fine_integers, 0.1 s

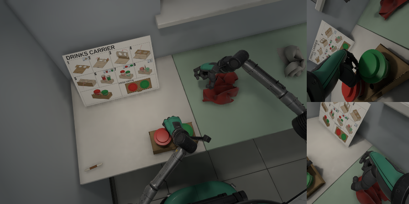R 620 -84 173, -28 25 -92, 91 37 -18, 31, tips 16 15 107, 16 78 108, 6 43 74, -10 40 66, -21 39 60. L 478 104 73, 12 26 -96, -98 16 -8, 0, tips 18 -34 107, 19 -54 109, 7 -44 68, -10 -42 60, -22 -41 54. Base. Camera 189 211 1035, 42 -6 -90, -25 -97 -5
62037,-8436,17307,-15672,-22628,-679,3056,1610,1528,10733,1603,7829,10784,624,4340,7420,-1004,4010,6614,-2148,3921,5964,47819,10382,7276,-18759,21793,1690,0,1789,-3416,10689,1895,-5434,10867,686,-4351,6797,-1002,-4171,6040,-2173,-4075,5424,0,0,0

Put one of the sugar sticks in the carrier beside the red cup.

62035,-8433,17307,-15695,-22635,-705,3042,1604,1535,10734,1606,7816,10780,624,4333,7421,-1009,4009,6614,-2122,3923,5975,47812,10392,7278,-18754,21795,1685,144,1795,-3264,10691,1885,-5584,10870,683,-4357,6772,-1011,-4175,6011,-2136,-4076,5419,-3,-8,-3
